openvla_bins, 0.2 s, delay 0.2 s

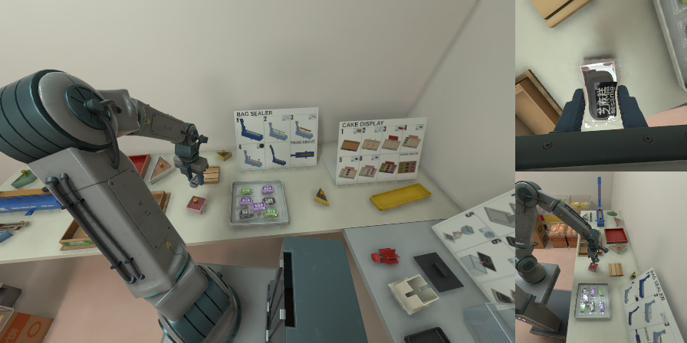R -243 34 753, -6 67 74, 94 29 -18, 38. Base. Head -86 46. Camera 723, 0 -70 -72

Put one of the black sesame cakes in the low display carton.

85 133 124 131 150 157 84 128 128 128 128 128
